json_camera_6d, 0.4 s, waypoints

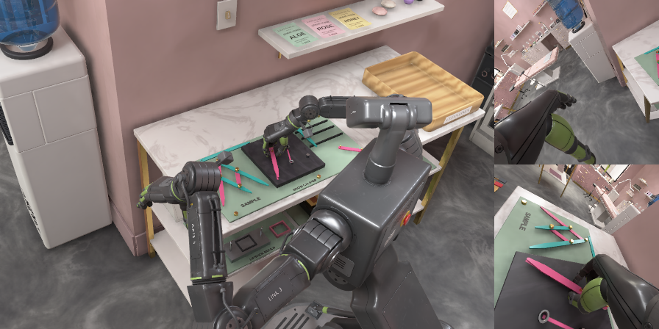R 91 -37 1855, -6 71 70, -99 2 -11, 8, tips 15 30 124, 16 63 125, 6 45 63, -10 42 56, -22 42 51. L -177 111 1219, -7 72 69, 78 47 -41, 96, tips 15 12 123, 21 -106 124, 4 -106 125, -13 -107 122, -28 -104 102. Base. Camera 1289, 7 -72 -69
{"right": {"position": [0.091, -0.037, 1.855], "rotation": [0.091, 0.699, -0.709, -0.994, 0.019, -0.108], "gripper": 0.008, "thumb": [0.015, 0.030, 0.124], "index": [0.016, 0.063, 0.125], "middle": [0.006, 0.045, 0.063], "ring": [-0.010, 0.042, 0.056], "little": [-0.022, 0.042, 0.051]}, "left": {"position": [-0.177, 0.111, 1.219], "rotation": [0.621, -0.511, 0.595, 0.781, 0.468, -0.413], "gripper": 0.096, "thumb": [0.015, 0.012, 0.123], "index": [0.021, -0.106, 0.124], "middle": [0.004, -0.106, 0.125], "ring": [-0.013, -0.107, 0.122], "little": [-0.028, -0.104, 0.102]}, "base": [0.000, 0.000, 0.000]}

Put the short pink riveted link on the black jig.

{"right": {"position": [0.092, -0.045, 1.847], "rotation": [0.091, 0.699, -0.709, -0.994, 0.019, -0.109], "gripper": 0.010, "thumb": [0.015, 0.030, 0.124], "index": [0.015, 0.064, 0.125], "middle": [0.006, 0.044, 0.067], "ring": [-0.010, 0.041, 0.059], "little": [-0.021, 0.040, 0.054]}, "left": {"position": [-0.176, 0.111, 1.219], "rotation": [0.621, -0.510, 0.595, 0.781, 0.468, -0.413], "gripper": 0.096, "thumb": [0.015, 0.012, 0.123], "index": [0.021, -0.106, 0.124], "middle": [0.004, -0.106, 0.125], "ring": [-0.013, -0.107, 0.122], "little": [-0.028, -0.104, 0.102]}, "base": [0.000, 0.000, 0.000]}
